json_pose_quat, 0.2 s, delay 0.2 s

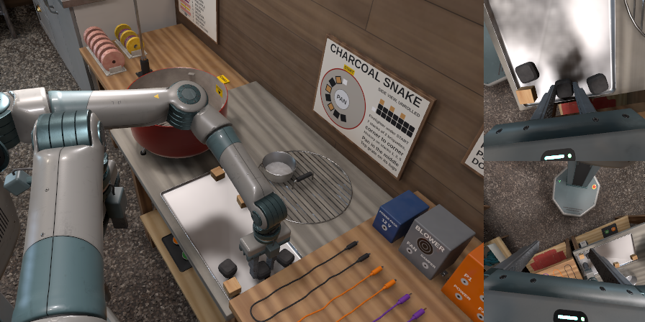R 380 -81 442, 0 0 -100, 0 100 0, 128. L 669 145 27, 0 0 -100, 86 50 0, 43. Base. Camera 578 -454 1034, 3 72 -70, 100 -1 3
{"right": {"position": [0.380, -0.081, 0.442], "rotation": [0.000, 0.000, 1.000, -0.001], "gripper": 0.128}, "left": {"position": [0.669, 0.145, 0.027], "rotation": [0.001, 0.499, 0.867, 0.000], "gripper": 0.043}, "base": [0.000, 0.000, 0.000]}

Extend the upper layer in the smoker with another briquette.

{"right": {"position": [0.380, -0.080, 0.442]}, "left": {"position": [0.663, 0.155, 0.076], "rotation": [0.001, 0.499, 0.867, -0.001], "gripper": 0.034}, "base": [0.001, 0.000, -0.001]}
